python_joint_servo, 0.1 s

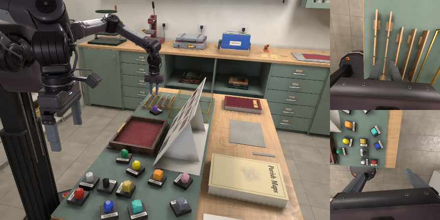R joints 0 135 -7 104 -71 42 108, 389 -474 345, 0 0 -100, 0 -100 0, 110. L joints 102 61 -126 82 -65 9 13, 490 436 79, 0 0 -100, 99 -13 0, 24. Torso joints 817. Base. Camera 668 -970 673, -7 89 -45, 100 9 2
right.servo_j([0.006, 2.351, -0.117, 1.813, -1.237, 0.728, 1.892])
right.gripper.move(0.110)
left.servo_j([1.777, 1.072, -2.199, 1.429, -1.141, 0.162, 0.228])
left.gripper.move(0.024)
torso.move(0.817)
base.move(0.000, 0.000, 0.000)

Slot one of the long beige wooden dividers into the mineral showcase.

left.servo_j([1.771, 1.076, -2.207, 1.419, -1.128, 0.159, 0.191])
